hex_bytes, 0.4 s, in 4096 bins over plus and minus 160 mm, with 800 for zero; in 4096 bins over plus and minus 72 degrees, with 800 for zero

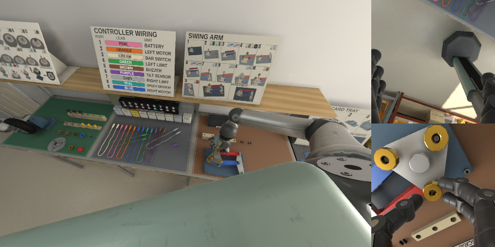R 211 748 309, 0 100 0, -78 0 63, 25, tips 0 -23 144, 23 15 146, 0 20 146, -23 84 143. L -486 236 132, 0 100 0, 97 0 23, 126, tips 0 76 145, 23 -74 147, 0 -74 147, -23 -74 147. Base. Head -13 56. Camera 1638, 0 83 56, 100 0 0

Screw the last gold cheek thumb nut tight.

8278478057FB7FF2E6CB880080481080084280E8008008008008BA789800800800800800800000800800800800800800800800800800800800800800800800800
